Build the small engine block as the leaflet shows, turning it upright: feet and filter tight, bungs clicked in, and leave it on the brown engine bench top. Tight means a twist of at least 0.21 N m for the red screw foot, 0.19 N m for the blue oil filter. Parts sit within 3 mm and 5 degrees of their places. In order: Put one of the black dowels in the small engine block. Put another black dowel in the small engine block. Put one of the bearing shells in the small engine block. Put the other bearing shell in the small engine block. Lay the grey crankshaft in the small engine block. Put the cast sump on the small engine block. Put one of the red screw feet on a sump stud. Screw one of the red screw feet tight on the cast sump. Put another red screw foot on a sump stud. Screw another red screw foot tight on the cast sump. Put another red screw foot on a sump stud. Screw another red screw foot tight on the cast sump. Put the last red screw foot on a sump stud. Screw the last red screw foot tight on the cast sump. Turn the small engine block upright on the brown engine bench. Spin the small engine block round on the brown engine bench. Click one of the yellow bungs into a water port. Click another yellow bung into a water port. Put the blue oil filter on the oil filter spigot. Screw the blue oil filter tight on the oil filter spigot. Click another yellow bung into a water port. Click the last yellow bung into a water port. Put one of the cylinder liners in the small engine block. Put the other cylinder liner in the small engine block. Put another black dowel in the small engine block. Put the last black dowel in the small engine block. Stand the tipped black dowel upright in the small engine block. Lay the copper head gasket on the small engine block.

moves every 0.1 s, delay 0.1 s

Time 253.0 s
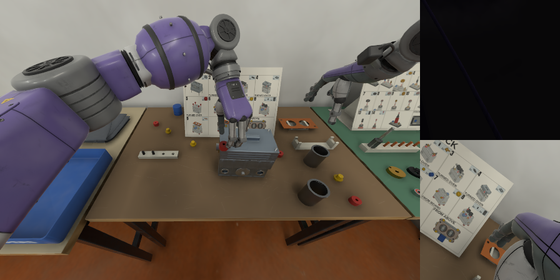C545 R578552340500600500500500600096t515488623i524605624m506607626r490540568e618518253 L509561319497600498460500591038t515479624i523427626m507426625r490460566e446524303 E500545

hold
Rt500506502i500496502m500498500 L499500500
R500502500500498500500t500513502i500488502m500492500 L496499501500498500500
R499504500500495500500t500516501i500485501m500488500 L490499502500495500500
R499509501500489500500t500512500m500489500 L480498504501490500500
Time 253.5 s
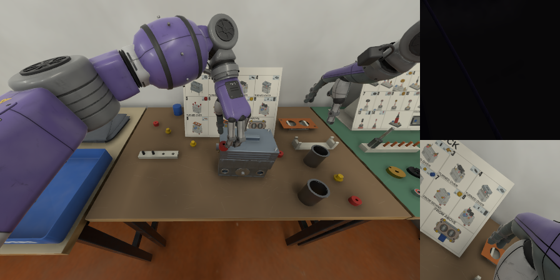C545 R578553340500600500499500600088t515496625i524597626m506602626r490540566e618518253 L508561320497600498458500591038t515479624i523427626m507426625r490460566e445524303 E500545

R498513502501485500500t500509499i500492499m500489499 L471498506501485500500e463498495
R497515502500482500500t500511500i500490500m500488500 L466497508500482500500e459497492
R497516501500481500500t500508500i500488500m500488500 L464496509500481500500e457498488
R498517502500480500500t500506500i500494500m500488500 L463496509500480500500
